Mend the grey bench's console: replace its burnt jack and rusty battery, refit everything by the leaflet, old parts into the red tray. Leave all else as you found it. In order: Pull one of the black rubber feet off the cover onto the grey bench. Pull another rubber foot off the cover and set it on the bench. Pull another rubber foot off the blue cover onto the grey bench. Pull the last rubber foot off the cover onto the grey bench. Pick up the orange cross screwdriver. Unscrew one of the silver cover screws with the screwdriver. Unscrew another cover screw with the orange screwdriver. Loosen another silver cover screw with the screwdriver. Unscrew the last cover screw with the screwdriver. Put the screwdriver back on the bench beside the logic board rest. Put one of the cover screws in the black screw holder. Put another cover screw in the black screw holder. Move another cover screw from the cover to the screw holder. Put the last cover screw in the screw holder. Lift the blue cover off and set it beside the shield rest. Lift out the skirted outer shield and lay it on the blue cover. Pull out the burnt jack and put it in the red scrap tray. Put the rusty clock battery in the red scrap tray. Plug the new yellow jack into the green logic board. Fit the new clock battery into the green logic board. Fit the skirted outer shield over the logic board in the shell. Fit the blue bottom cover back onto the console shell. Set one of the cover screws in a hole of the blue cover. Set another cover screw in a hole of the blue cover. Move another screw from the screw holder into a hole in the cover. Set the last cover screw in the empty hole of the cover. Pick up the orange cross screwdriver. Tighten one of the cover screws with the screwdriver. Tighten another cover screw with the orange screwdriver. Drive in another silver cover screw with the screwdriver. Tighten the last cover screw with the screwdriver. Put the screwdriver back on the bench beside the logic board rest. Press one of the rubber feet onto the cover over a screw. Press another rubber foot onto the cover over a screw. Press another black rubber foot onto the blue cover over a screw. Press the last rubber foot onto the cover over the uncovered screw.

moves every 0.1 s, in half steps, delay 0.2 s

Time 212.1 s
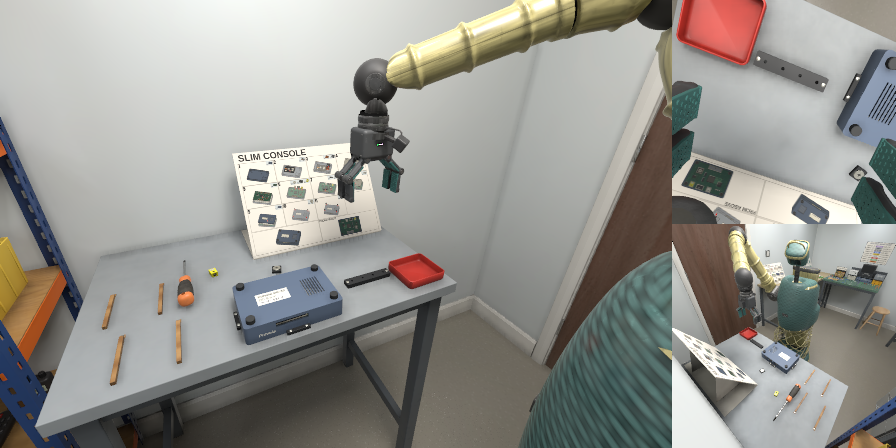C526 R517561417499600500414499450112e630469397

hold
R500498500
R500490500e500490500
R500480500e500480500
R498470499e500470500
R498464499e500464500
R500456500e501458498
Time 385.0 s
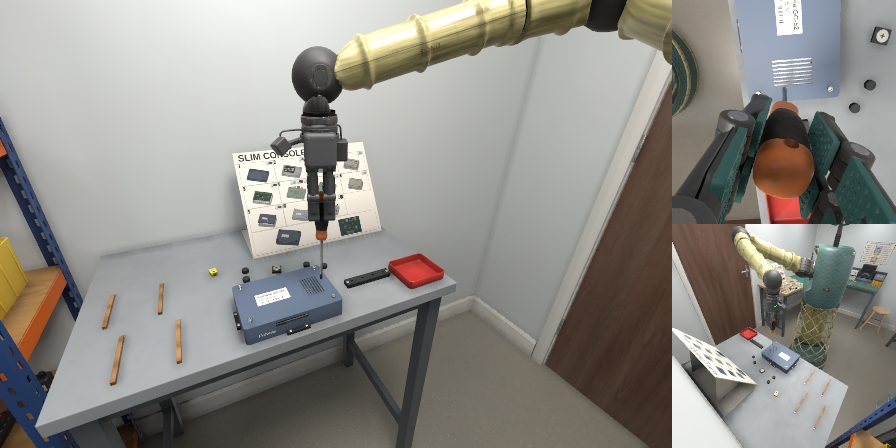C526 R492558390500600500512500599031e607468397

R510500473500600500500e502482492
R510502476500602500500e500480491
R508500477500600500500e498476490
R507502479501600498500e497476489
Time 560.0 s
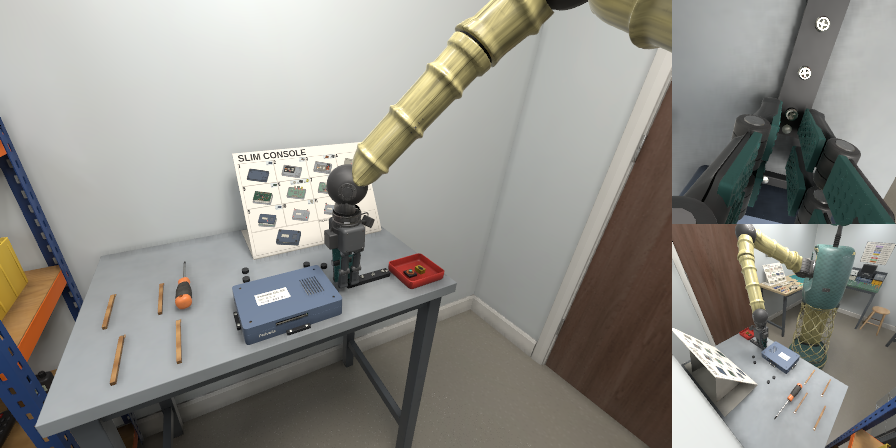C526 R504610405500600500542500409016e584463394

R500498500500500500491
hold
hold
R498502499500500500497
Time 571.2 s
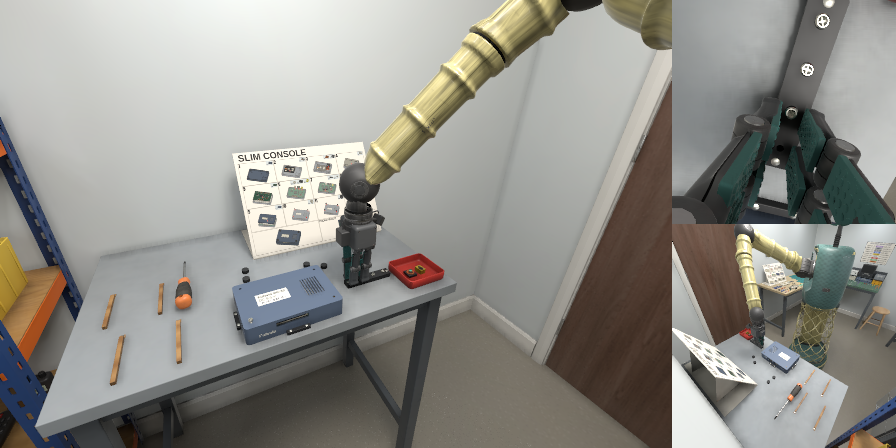C526 R511610408500600500543500409016e590463394

hold
R499498497500500500497
hold
hold
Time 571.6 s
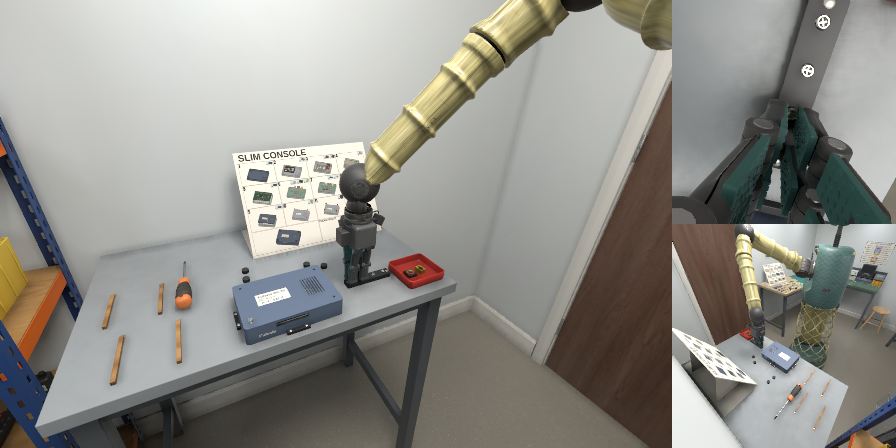C526 R511610408500600500543500409007e590463395

hold
R500496500
R500490500
R500484500
R499478497
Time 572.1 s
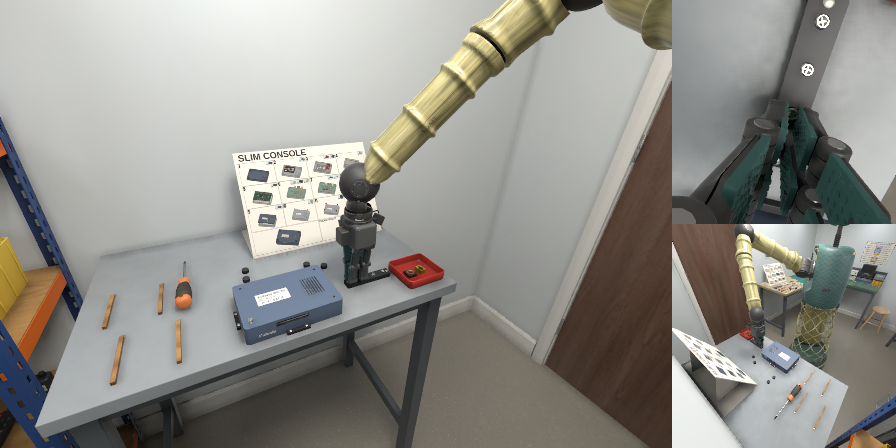C526 R511609409500600500543500410007e591463394

R499470497
R496460498
R482448495500494500500
R462444487500486500500
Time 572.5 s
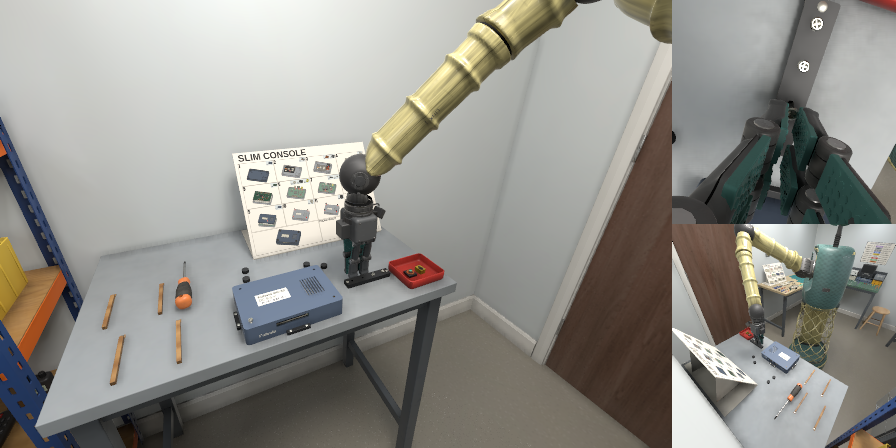C526 R511603408500600500542500409007e594460393

R427456475500482500500
R397472463500482500500
R384488459501482498500
R381494459500484500500
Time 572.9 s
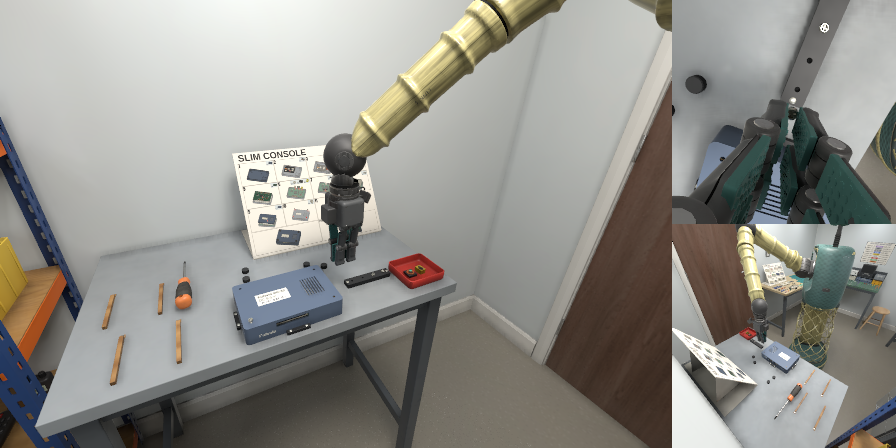C526 R496593403500600500553500415007e586457391

R382498458499486502500
R382500458499486502500
R382504458500486500500
R384508459502486501500
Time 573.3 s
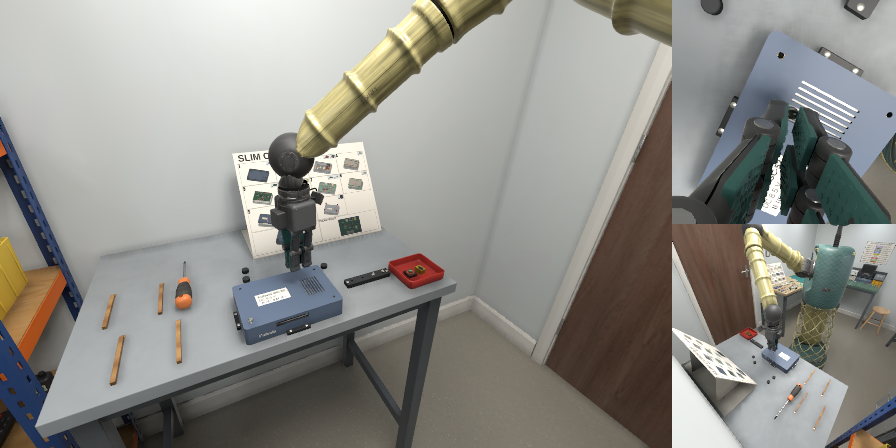C526 R471593395500600500562499422007e564460387

R392512461501484503500
R405516465499484502500
R427524475499484502500
R448528484501484503500
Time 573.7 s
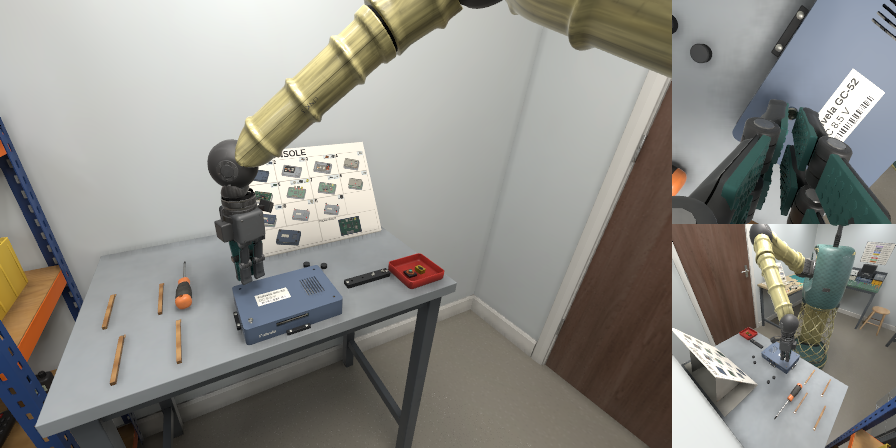C526 R448595386501600500571499429007e544467382

R472518492501488503500
R492504498
hold
hold
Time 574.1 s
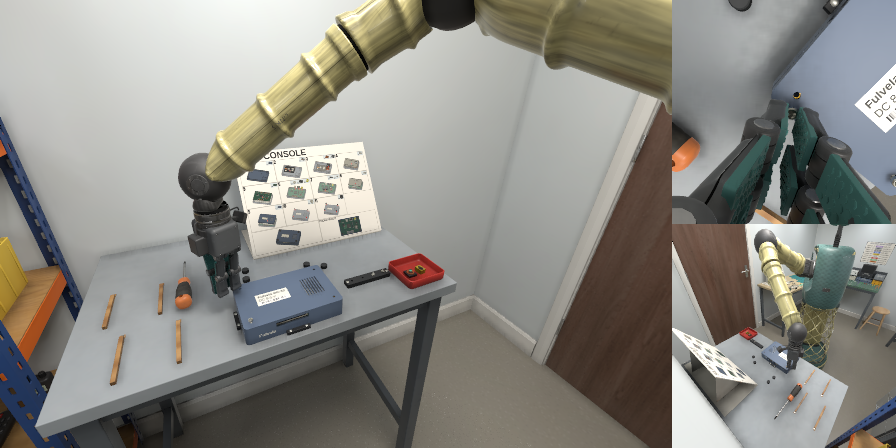C526 R441599384500600500576500435007e538471381

hold
hold
hold
R503500499
hold
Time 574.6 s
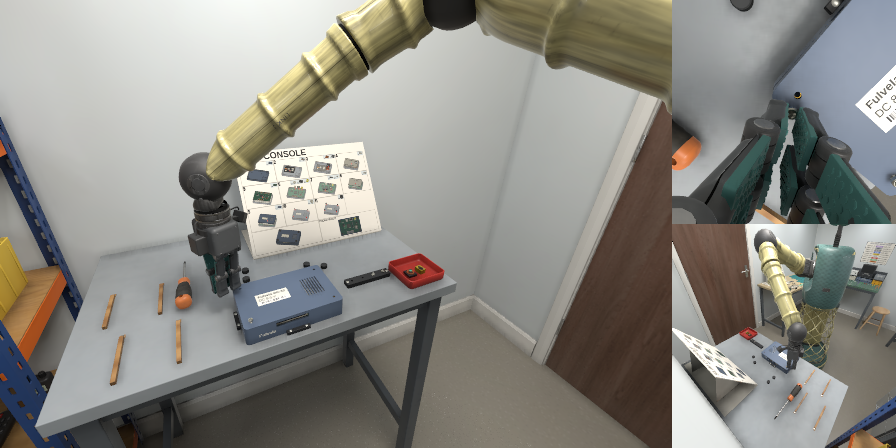C526 R441599384500600500576500435007e538471381

hold
hold
R506500506
R510502510
R510506507
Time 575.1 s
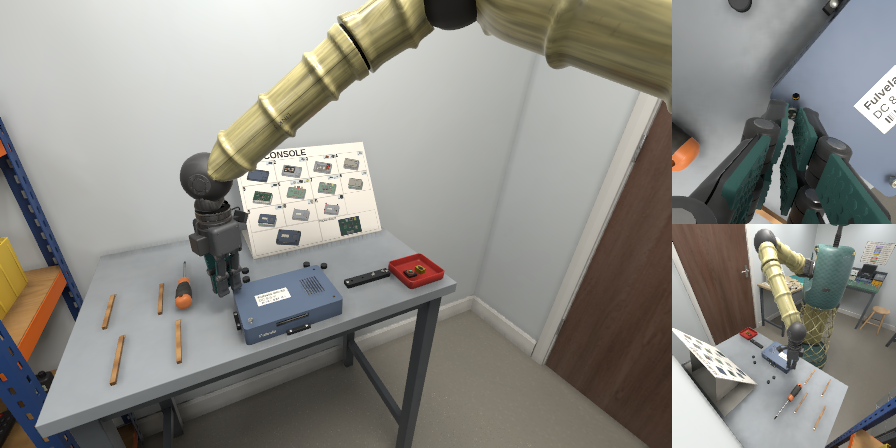C526 R441599384500600500576500435007e539471381

R504508502
R500506500
R498504499
R500504500
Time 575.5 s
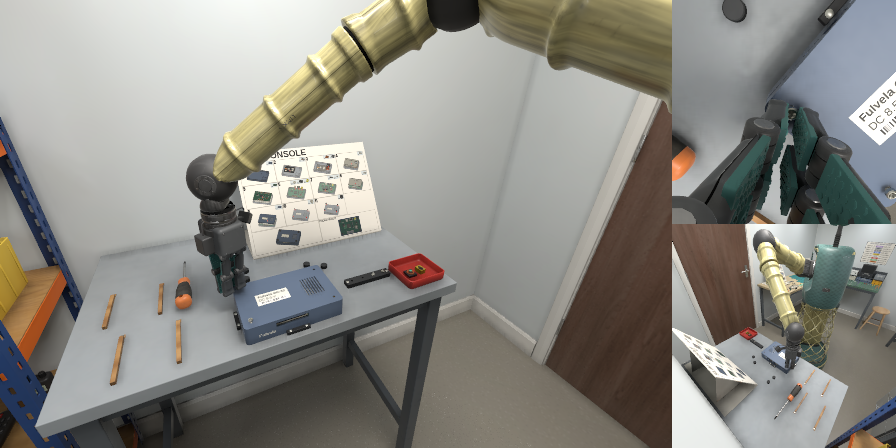C526 R443600385500600500576500435007e539472382

R500506500
R500504500
R500502500
hold
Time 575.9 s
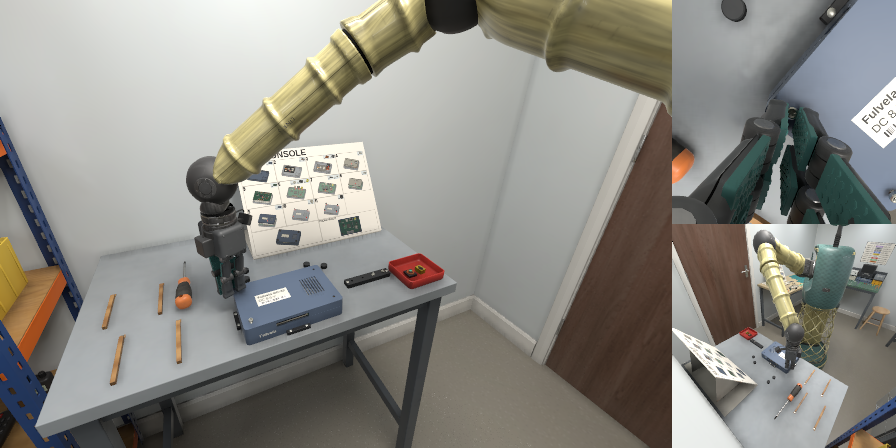C526 R443601385500600500576500435007e539473382

hold
R500502500501500498509
hold
hold
hold
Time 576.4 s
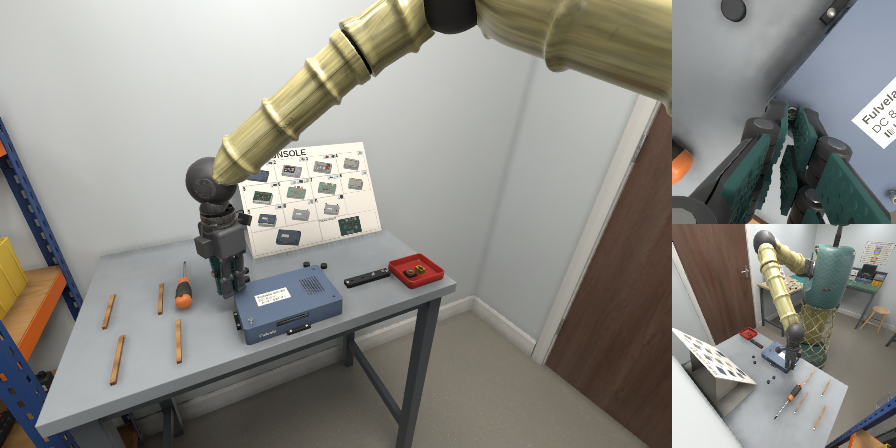C526 R443602386500600500576500435017e539473382

R506492501500504500500
R518476505500510500500
R541470513500514500500
R567474522499518502500
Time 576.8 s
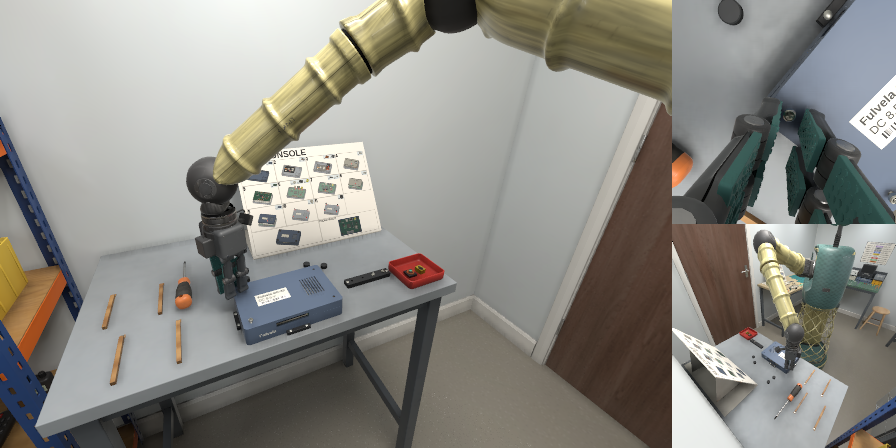C526 R444600386501600500574500433016e540471382

R592482531500518500500
R606488538500516500500
R611494538500516500500
R615498539500516500500
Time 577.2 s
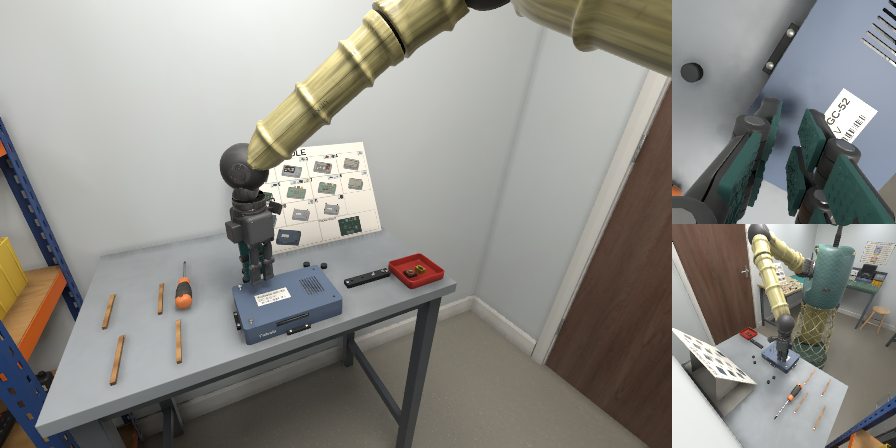C526 R462596392500600500565501424016e556463386

R615500539499514497500
R614504538499514497500
R614508538501514498500
R614512538501514498500
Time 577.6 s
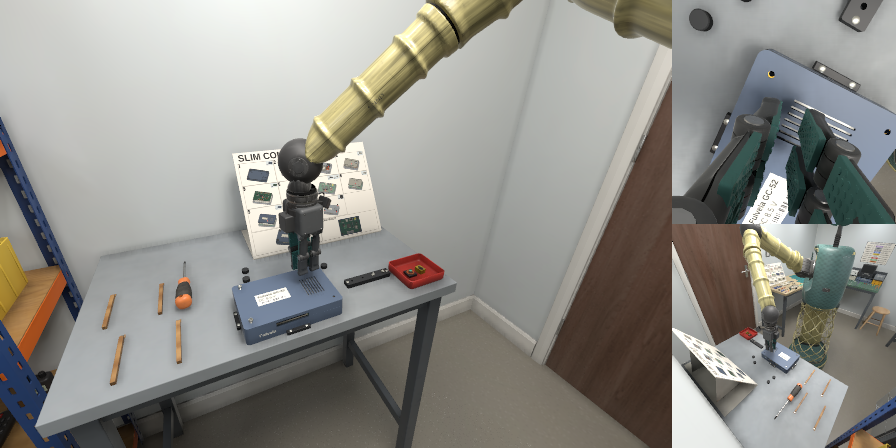C526 R487596401500600500556500417017e576459390

R607518537500516500500
R596522533498516499500
R576528527499512497500
R551536518501508498500
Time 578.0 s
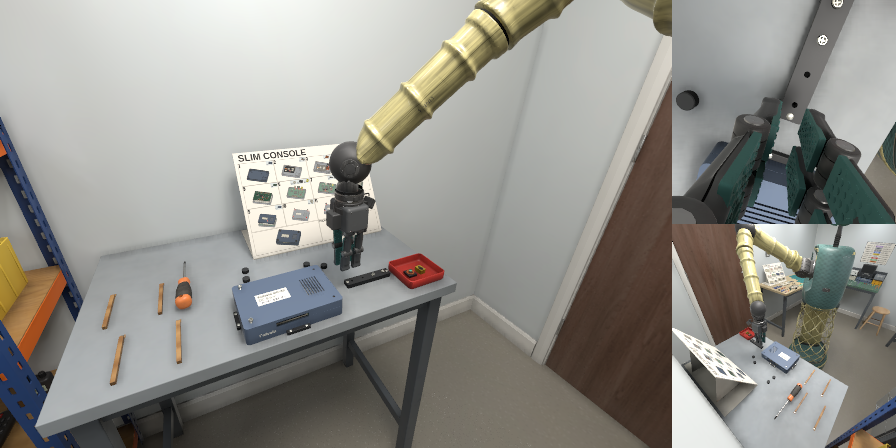C526 R510600409499600500546500411016e595459393

R529532509501506498500
R512516502501502498500
hold
hold
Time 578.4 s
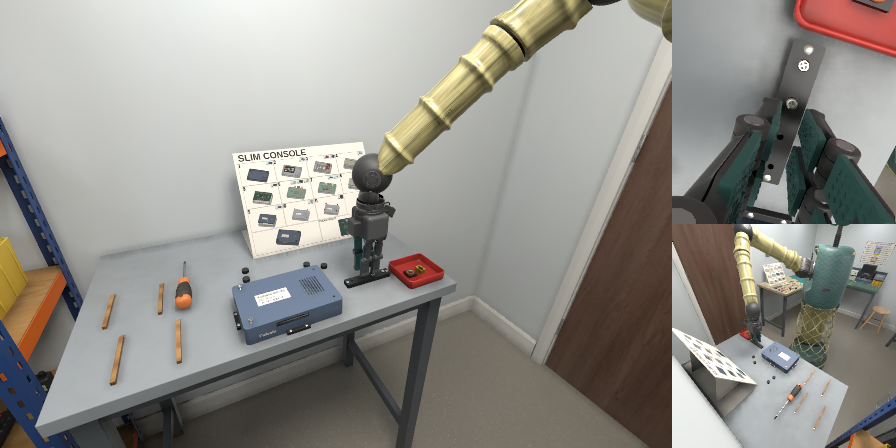C526 R518606412500600500542500409016e599461394

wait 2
R498498499
hold
R498498499
hold
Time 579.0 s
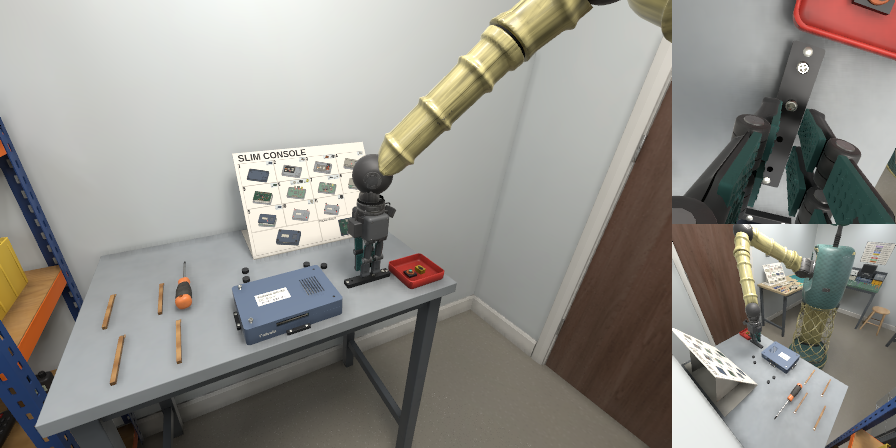C526 R518606412500600500542500409016e599461394

hold
R500510500
R502520501
R503520499
R501514498
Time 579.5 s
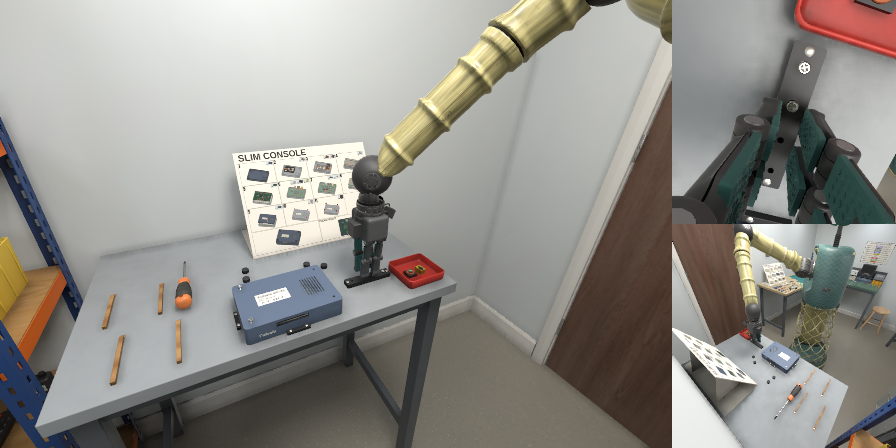C526 R518608412500600500542500409016e597462395

hold
hold
R498498499500500500491
hold
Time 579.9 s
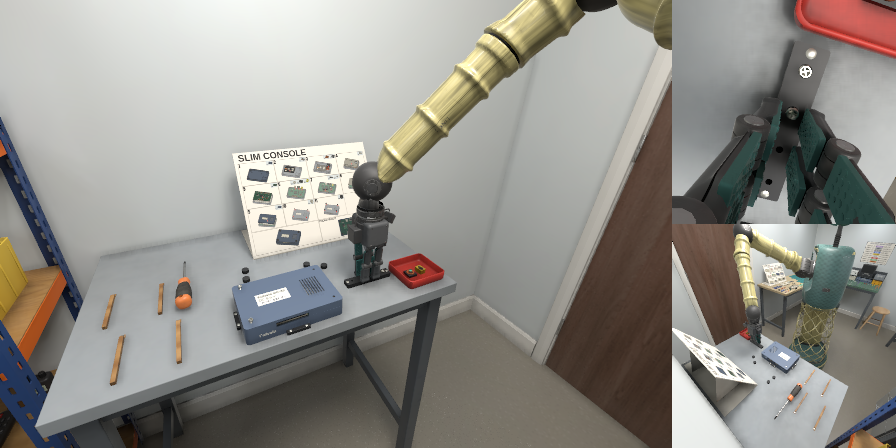C526 R518610412500600500542500409016e597463395

hold
R501502498500500500497
hold
R500502500500500500507
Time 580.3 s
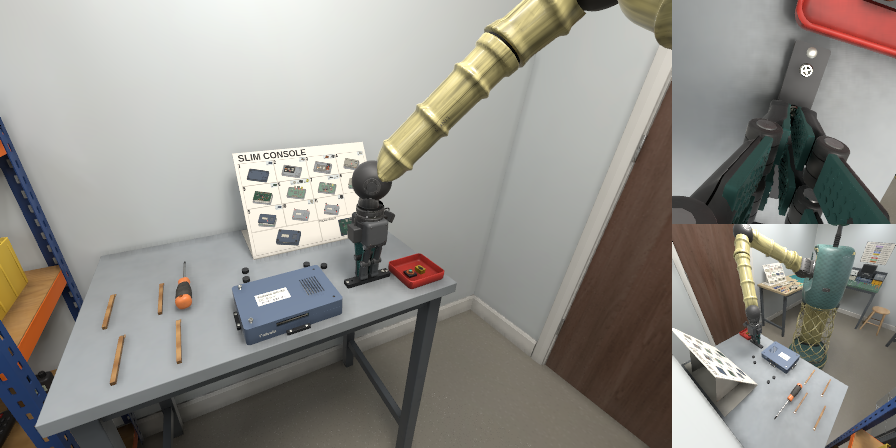C526 R518609412500600500542500409000e597463395

hold
hold
hold
hold
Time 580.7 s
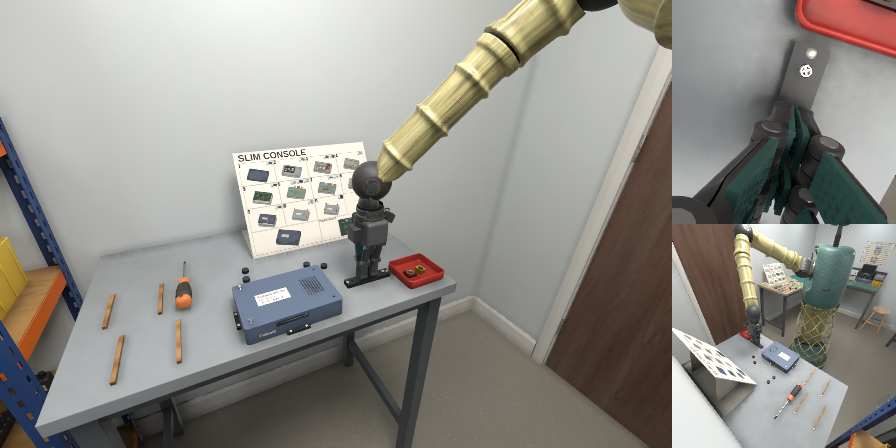C526 R518610412500600500542500409000e597463395

hold
R501500498500500500516
hold
hold
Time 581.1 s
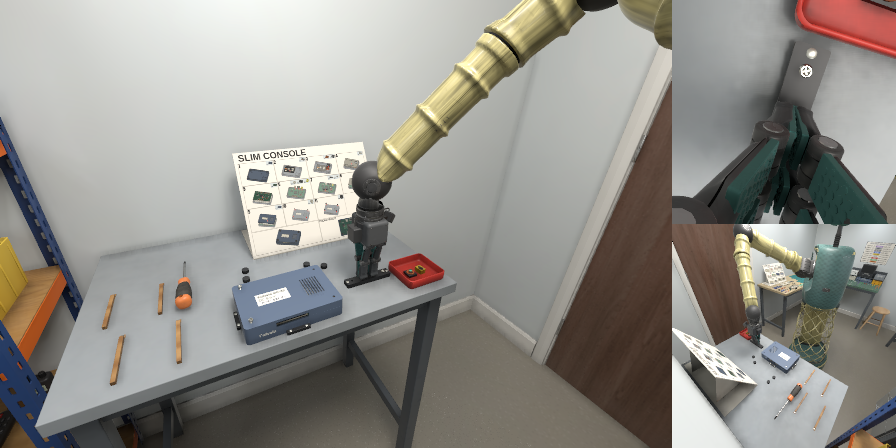C526 R518609412500600500542500409012e597463395

hold
R498490499
R496476498
R496472498
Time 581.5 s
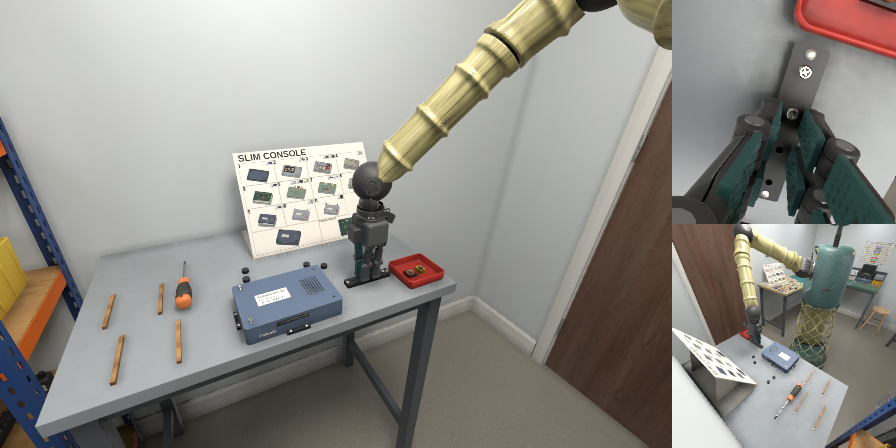C526 R518609412500600500542500409016e597463395

hold
hold
hold
hold
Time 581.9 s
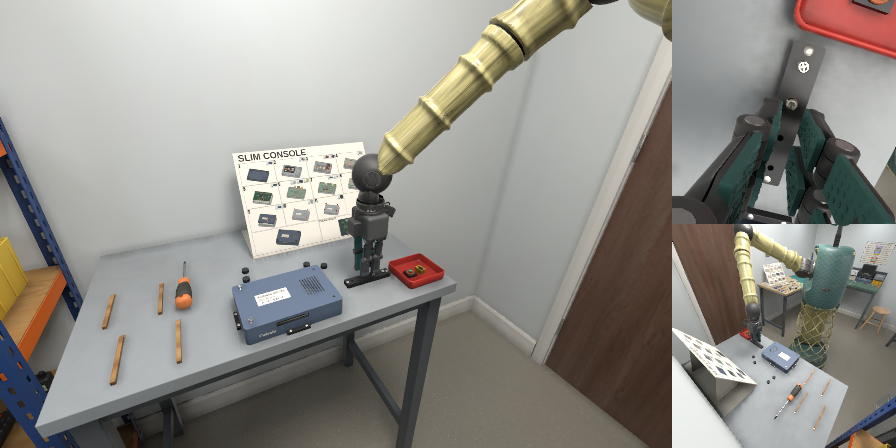C526 R518606412500600500542500409016e598461394

R501510498
R503522499
R502522501
R500512500
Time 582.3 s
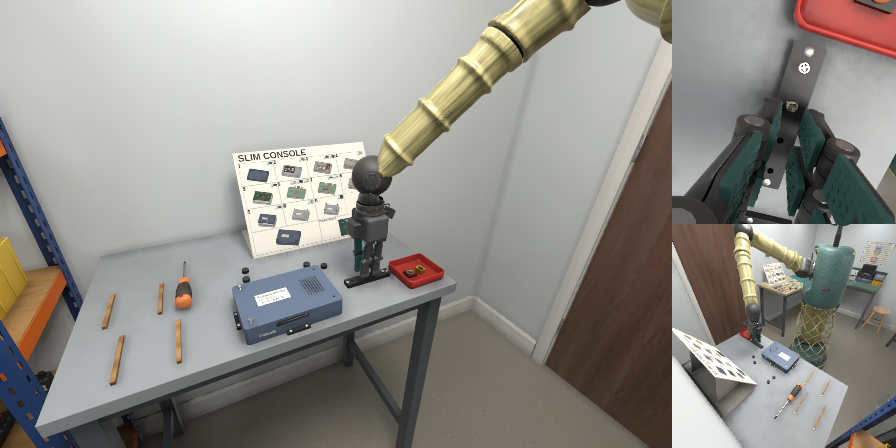C526 R518608412500600500542500409016e597462395

hold
R499500497
R499500497500500500491
R500500500
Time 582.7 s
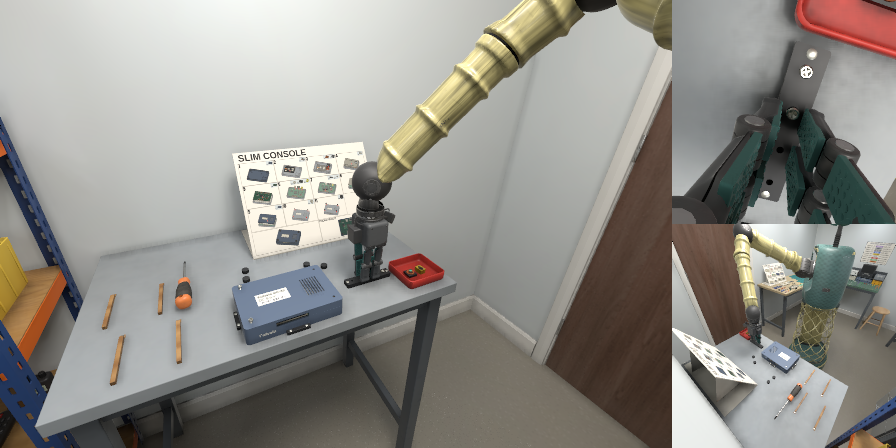C526 R518610412500600500542500409016e596463395

hold
hold
hold
R501500498500500500497
hold
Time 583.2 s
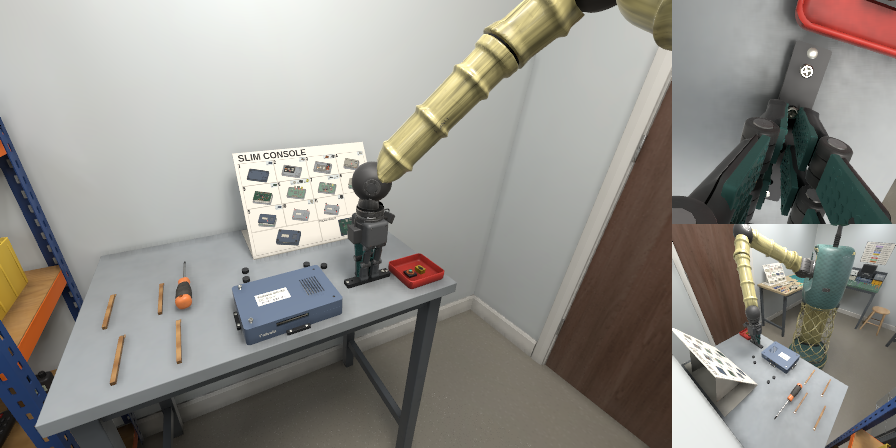C526 R518610412500600500542500409008e597464395

hold
R500496500
R500490500
R500484500
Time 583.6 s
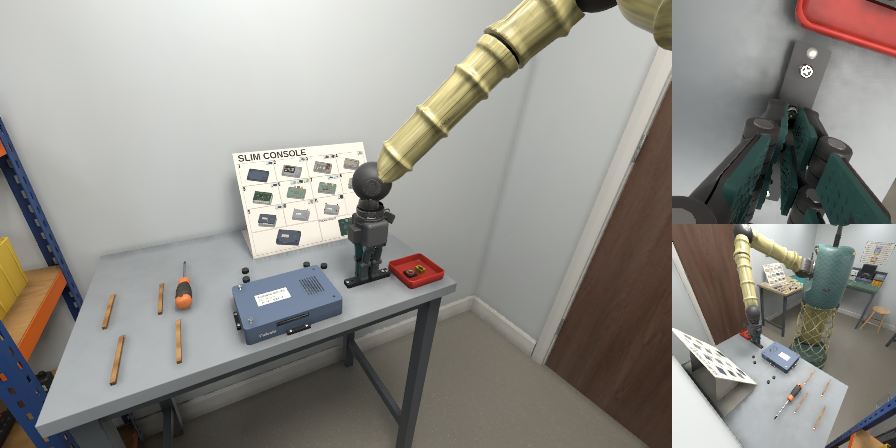C526 R518610412500600500542500409008e597463395

R501478498
R501470498
R498464499
R490450497500496500500
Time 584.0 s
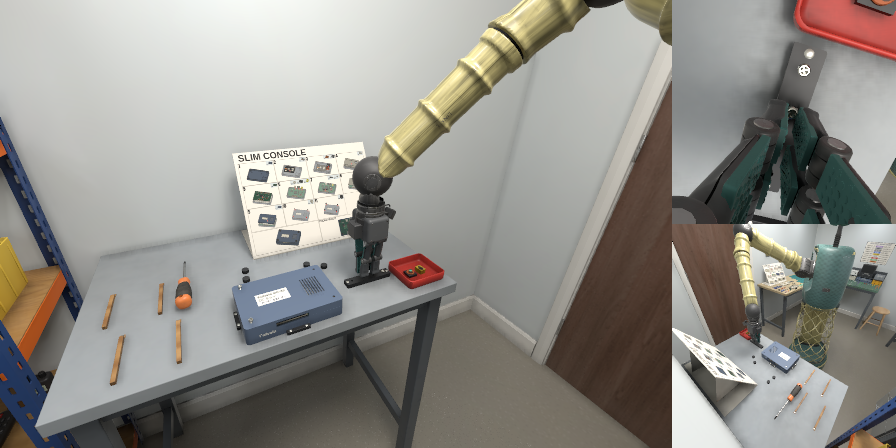C526 R518606412500600500542500409008e598462394

R478440495500490500500
R445448489500484500500
R413468481501482498500
R392488477501482498500
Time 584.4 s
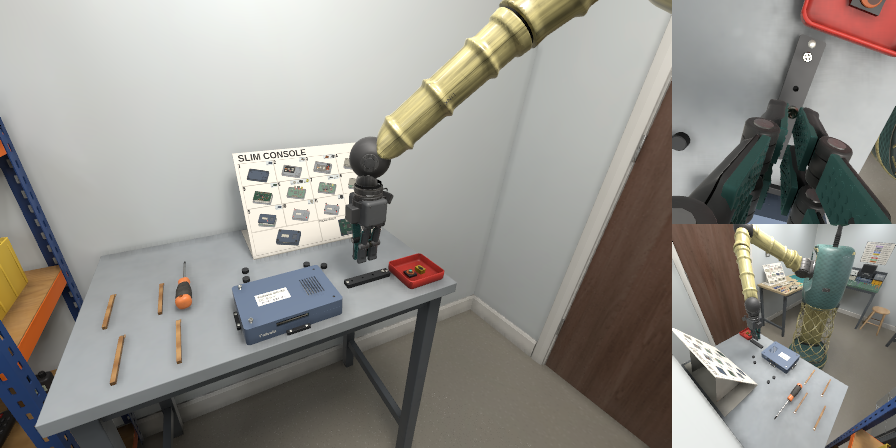C526 R514595411500600500547500412008e602457392

R389500475500482500500
R401508477499482502500
R415516480499484502500
R435526486502484501500
